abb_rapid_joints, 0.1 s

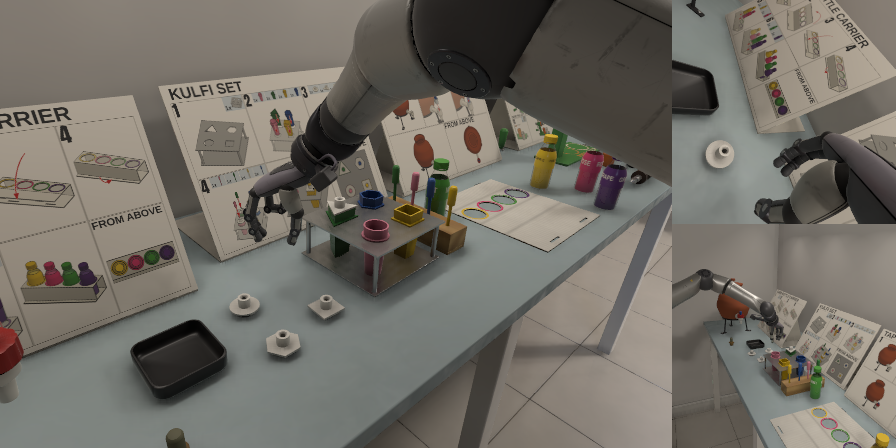R joints 116 13 -59 80 -83 52 94, 501 -510 99, 0 1 -100, 97 -24 0, 35, tips 12 16 105, 20 63 106, 6 63 105, -8 34 55. Torso joints 697. Base. Camera 389 27 399, 5 -89 -46, -100 -6 2
MoveAbsJ [116.2,12.7,-59.2,79.6,-83.4,52.4,94.4], vmax, fine, tool0;
g_MoveTo 34.8;
Set_thumb [12.1,15.8,104.6];
Set_index [19.9,63.2,105.8];
Set_middle [5.6,63.3,105.2];
Set_ring [-8.1,33.7,55.2];
Set_torso [696.7];
Set_base [0.0,0.0,0.0];

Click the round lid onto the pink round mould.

MoveAbsJ [112.7,8.6,-53.7,79.7,-79.3,48.7,91.4], vmax, fine, tool0;
g_MoveTo 34.6;
Set_thumb [12.3,15.3,104.6];
Set_middle [5.7,63.4,105.2];
Set_ring [-8.1,33.7,55.3];
